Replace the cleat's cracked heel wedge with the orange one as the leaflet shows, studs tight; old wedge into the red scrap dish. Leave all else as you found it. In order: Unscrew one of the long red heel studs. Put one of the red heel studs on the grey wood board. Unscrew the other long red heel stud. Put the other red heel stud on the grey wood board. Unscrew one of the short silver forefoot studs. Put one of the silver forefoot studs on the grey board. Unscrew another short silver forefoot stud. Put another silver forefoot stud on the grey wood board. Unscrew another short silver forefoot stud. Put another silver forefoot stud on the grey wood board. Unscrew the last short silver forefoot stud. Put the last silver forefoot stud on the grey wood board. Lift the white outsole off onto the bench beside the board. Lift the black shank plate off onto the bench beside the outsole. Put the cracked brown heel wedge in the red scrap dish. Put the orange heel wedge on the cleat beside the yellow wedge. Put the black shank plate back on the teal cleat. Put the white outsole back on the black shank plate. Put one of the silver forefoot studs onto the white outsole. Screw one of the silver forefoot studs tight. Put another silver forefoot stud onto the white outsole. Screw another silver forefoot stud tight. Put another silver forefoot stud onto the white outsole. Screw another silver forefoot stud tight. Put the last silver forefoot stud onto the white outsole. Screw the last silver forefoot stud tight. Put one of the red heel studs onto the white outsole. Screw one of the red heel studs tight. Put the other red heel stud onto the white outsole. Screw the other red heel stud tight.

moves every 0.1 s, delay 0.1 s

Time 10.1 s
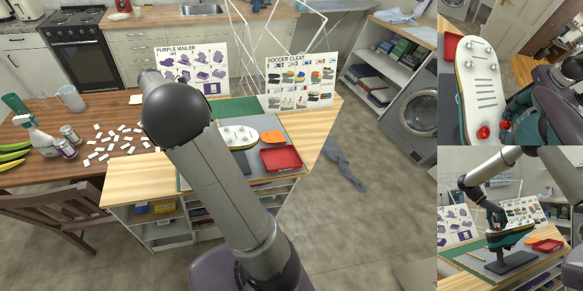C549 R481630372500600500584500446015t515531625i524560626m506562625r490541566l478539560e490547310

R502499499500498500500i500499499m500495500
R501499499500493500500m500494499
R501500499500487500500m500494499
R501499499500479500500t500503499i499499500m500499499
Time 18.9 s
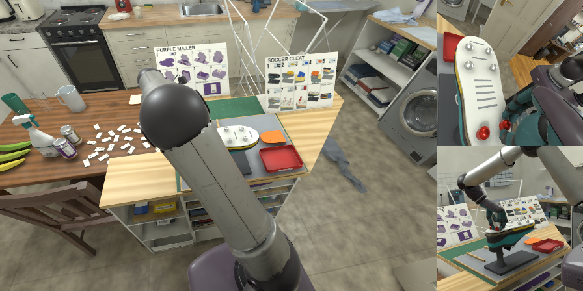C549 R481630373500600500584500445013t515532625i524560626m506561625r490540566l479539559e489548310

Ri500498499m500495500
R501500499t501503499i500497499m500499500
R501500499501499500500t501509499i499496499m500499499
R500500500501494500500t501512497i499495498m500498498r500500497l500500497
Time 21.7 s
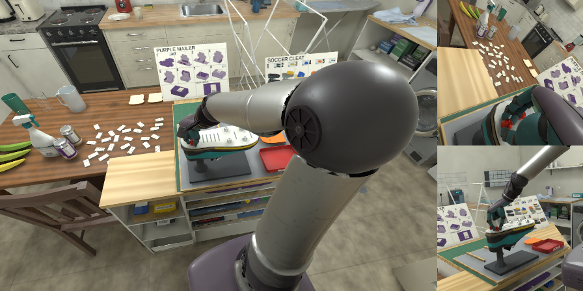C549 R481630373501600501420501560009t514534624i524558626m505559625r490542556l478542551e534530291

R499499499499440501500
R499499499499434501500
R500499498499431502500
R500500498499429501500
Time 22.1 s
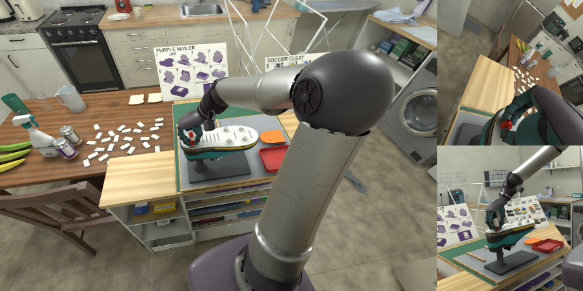C549 R481630372501600501400501505010t514533624i524557625m505558625r490542556l478542551e539533303

R501500498499429501500
R501500498499429500500
R501500499499429500500
R501500499499429499500
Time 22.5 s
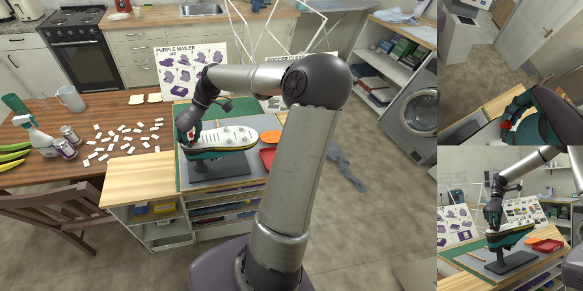C549 R481630372499600501427500432010t514533624i524557625m505558624r490542556l478542551e542543322

R500500499500430499500
R500500499500445499500
R500499499499467499500
R500499499499485499500
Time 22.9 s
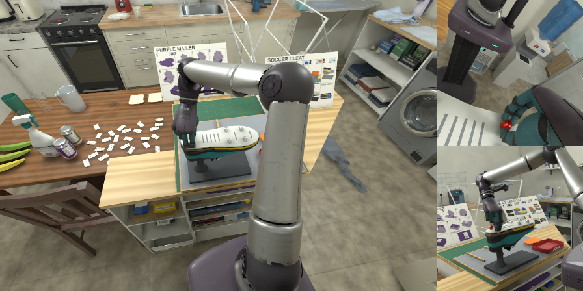C549 R481630372499600501489501401010t515533624i524558625m506558624r490542556l478542551e536553335

hold
hold
R501500498
Rt500508498i499496499m500498499r500501500
R500499498t500502500i500499500m500499500r500501500
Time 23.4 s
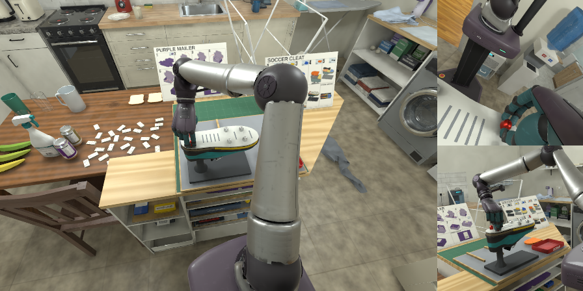C549 R481630372499600500497500400010t515533624i524558626m506558624r490542556l478542551e535554337

R500499498500502499500t500498500i500502500m500502500r500499500
R500499499500507499500t500497500i500504500m500504500r500499500
R501500499500517499500t500496500i500505500m500505500
R501500499500535500500
R502499499500552500500t500499500i500503500r500500501l500499501
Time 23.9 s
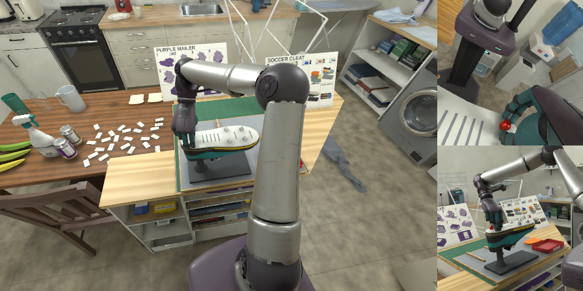C549 R481630372500600500486500401019t515529625i524562626m506562625r490542556l478542550e535554337

R501499499500564500500m500501501r500499504l501497503
R501499500500569500500m501501501l500499504
R501499500500571500500r500499507l501498504
R502499500500571500500m501501500l500499505
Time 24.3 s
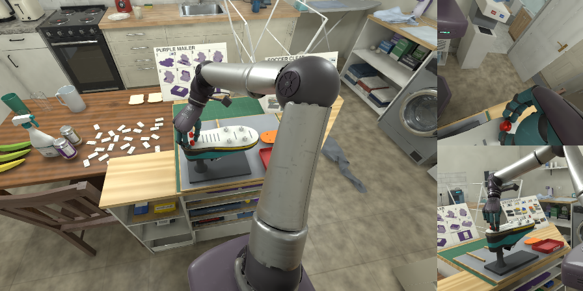C549 R480630372500600500426500432021t515528625i524564626m506564626r490541560l478540554e542546327

R502499499500572501500r500500504
R502499499500572501500r500500502l500500504
R502500499501572500500r500500502l500500502
R502500500501568500500
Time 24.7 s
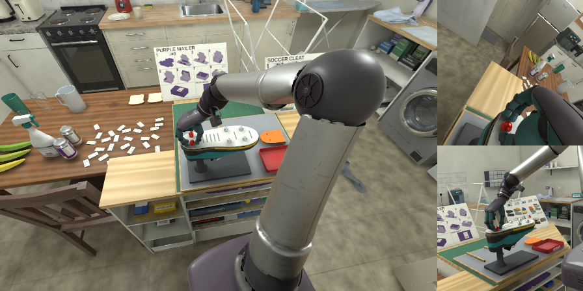C549 R480630372500600499400500505021t515528625i524564626m507565626r490540565l478539559e542535308

R502499500501559500500
R502499500501550501500
R501499499501544500500
R501499499501539500500
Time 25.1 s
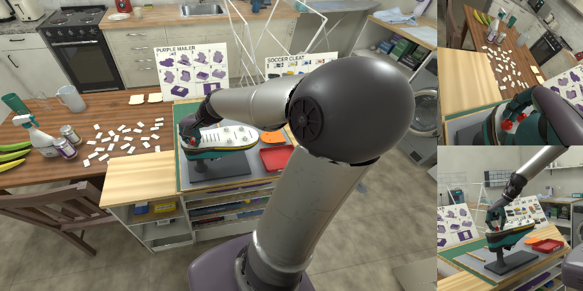C549 R481630373500600499424501565021t515528625i524564626m507565626r490540566l478539559e535530292

R500498499501535500500
R500498500501532501500e485499484
R501499500501531501500m499501500
R501499501501531501500
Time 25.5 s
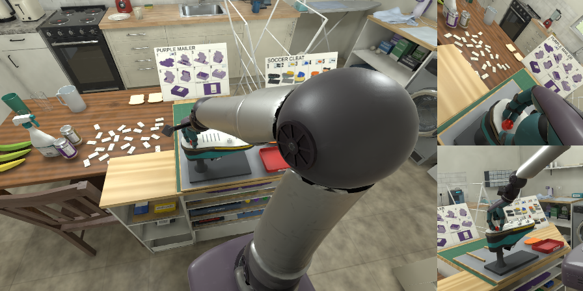C549 R481630373500600499455501589021t515528625i524564626m507563625r490540566l478539559e530529285

R501499501500534500500e485500495
R502500502500537500500m499502500
R501499501500540500500
R501499501501545499500
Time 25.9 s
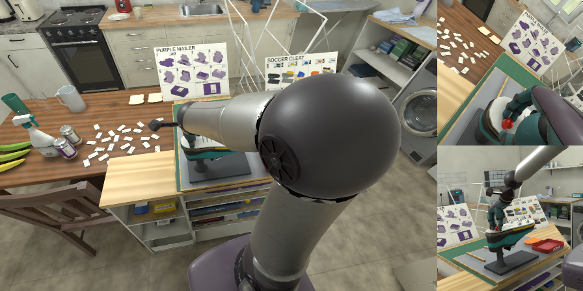C549 R481630372499600499490501600022t515528625i524564626m506565625r490540566l478539559e526529283

R501498501501554499500e467506512
R501498501501563499500
R501499500501568499500
R500499499500570499500
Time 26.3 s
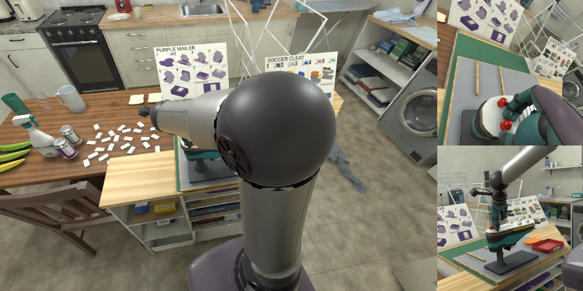C549 R481629373499600500549501587022t515528625i524564626m506565625r490540566l478539559e517530286

R500500498500571500500
R500500498499571500500
R500501497499571500500
R501501498499571500500
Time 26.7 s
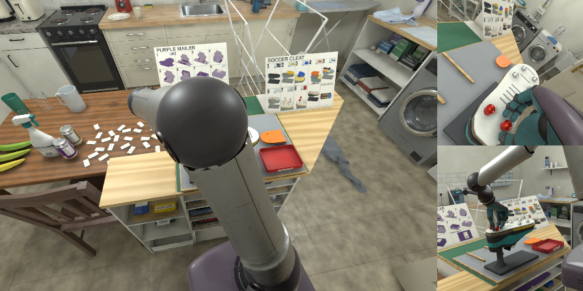C549 R481629373500600501599500517022t515528625i524564626m506565625r490540566l478539559e497539298

R500501498499571500500
R500501498498561501500
R500500499498540501500
R501500499
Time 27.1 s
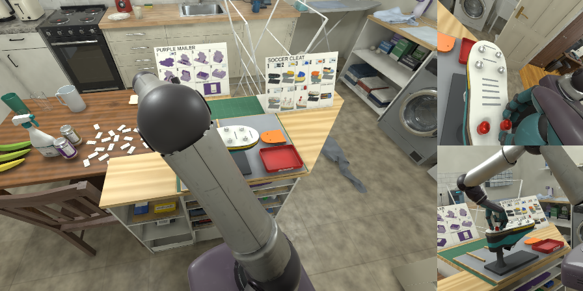C549 R481629373501600501589500454022t515528625i524564626m506565625r490540566l478539559e490546306

hold
hold
R501500499
Rt500506500i500495500m500496500
Ri500494500
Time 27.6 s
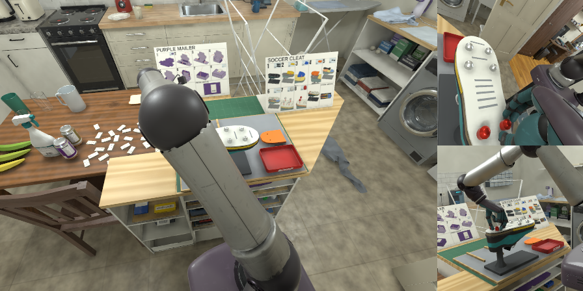C549 R481629373500600500584500445022t515528625i524564626m506565625r490540566l478539559e489548309

R501500500t500506500i500494500m500495500
Rt500501499i500494499m501495500
Ri500499499
Rm500495500
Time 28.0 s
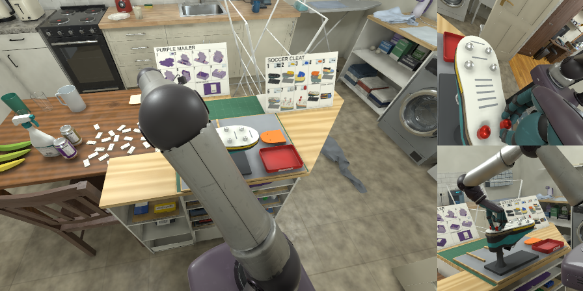C549 R481629373500600500584500445013t515532625i524560626m506560625r490540566l478539559e489548310

R501500499500498500500t500505499i499496499m500499499
R501500500500494500500t501510498i498494499m499498498r500500498l501501498
R501499500500487501500t501510498i499493499m500498498r500500497
R502499499500470501500l501501497
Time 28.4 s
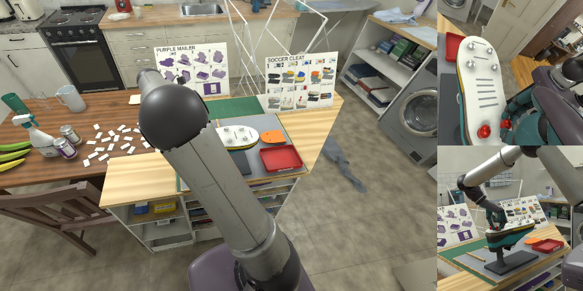C549 R481630373500600500586500448011t515534624i524559626m506559625r490540565l479539558e489548309

R502499499500452500500m500496499r500500497
R501499499501439500500i498494498r500500497l500500498
R501499499501433500500l500500498
R501499499501430500500t501510497m500496498r500500497l500500498
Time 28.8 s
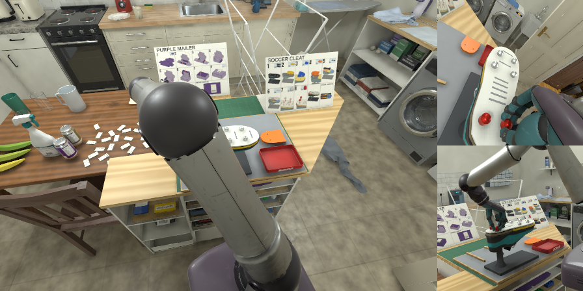C549 R481630373499600500600501497010t515534624i524558626m506559625r490540561l479540556e493543302

R500499499501430500500t501511497i499493498l500501498
R500499499501429500500t501512497m500496498r500501497l500501498
R500499499501430500500l500501498
R500500499501429500500t502512496l500501498
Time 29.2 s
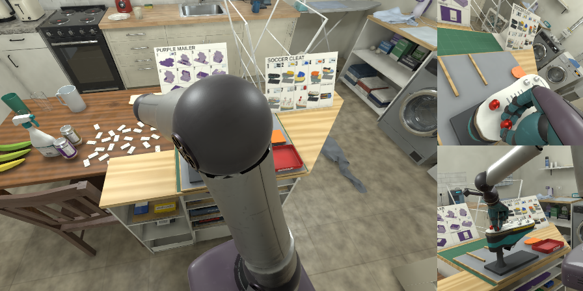C549 R481630373499600499572501569010t514534625i525558626m506559625r491541558l479541553e506534291

R500500498501431500500r499501498
R500499498501440500500
R500499499501452500500
R500500499501461500500i498493497m500495498r500502499e520497496
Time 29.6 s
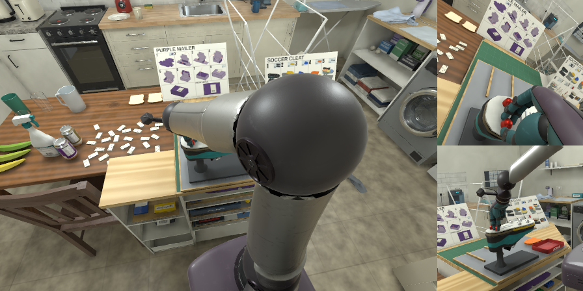C549 R481630373500600499507501600009t515534624i525558626m506559625r490542556l478542551e521529284

R500500499501465501500t501509498i498494498m500495498
R500499499501467501500t502510497i498494497
R500499499501469501500i498493497e514500506
R500499499501470500500
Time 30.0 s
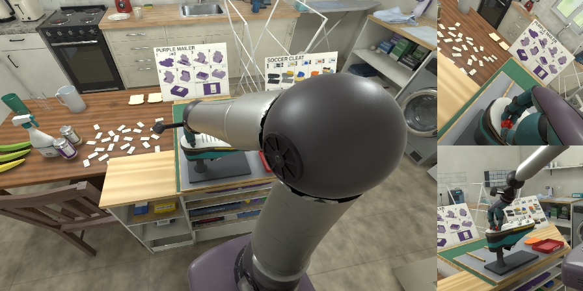C549 R481630372500600499468501595010t514534624i524558626m506559625r490543556l478542551e526529283

R500499499500470500500m500494498
R500499499500469500500e514502515
R500500499500465501500t502507498i499495498m500496498
R500499499500460501500t502508498
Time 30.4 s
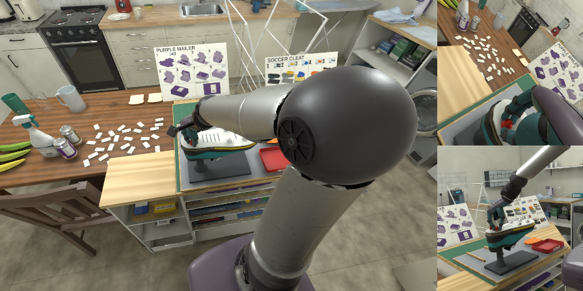C549 R481630373501600499439501579010t514534624i524558625m506559625r490543556l478542551e530529286

R500499499501455501500t502509497i499494498m500496498
R499499498501447501500t502510497i498493498m500495498
R499499498500440502500t502509497i498494498m500496498
R500499498500434501500t502511497m500495498
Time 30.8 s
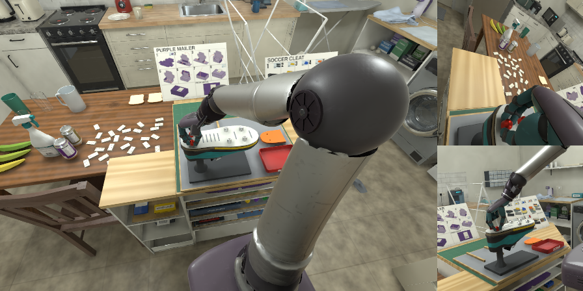C549 R481630372501600500405501530010t515533624i524557625m506559625r490543556l478542551e537532299

R501499499500431501500t502512497
R502499500500429501500i500497499
R501500500500429500500t500513496
R501500500500429500500
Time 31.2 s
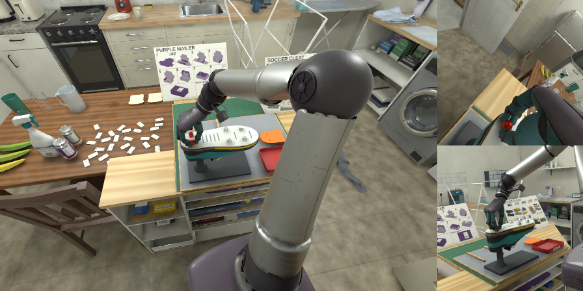C549 R481630372499600500407500464010t517532625i524556625m506558624r490543556l478542551e542538313

R501500499500429499500
R501500499500429499500
R500500500500431499500
R500500500500448499500t498513496
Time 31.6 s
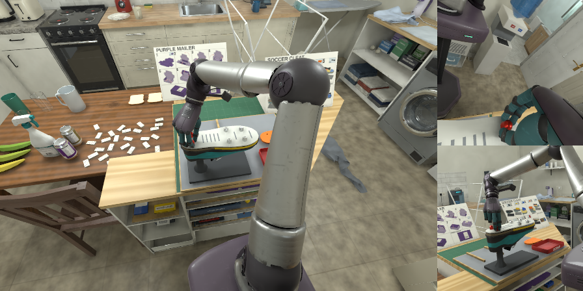C549 R481630372499600501461500408010t517533625i524557625m506558625r490543556l478542551e540549330

R500500499500469499500
R500500499
hold
hold
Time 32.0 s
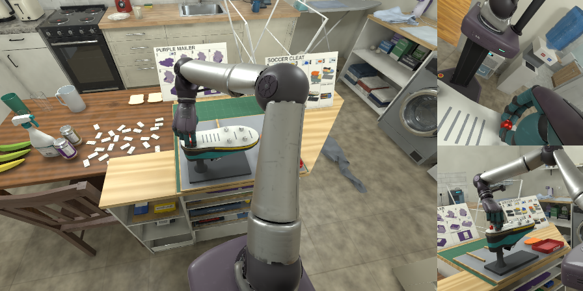C549 R481630372498600500496500400010t516533624i524557625m506558625r490543556l478542551e535554336

hold
Rt498507498i499498500m500497499
R499499499500501499500t500501500i500499500m500499500
R499499499500506499500t500498500i500502500m500502500
R499500499501514499500t500496500i500504500m500504500
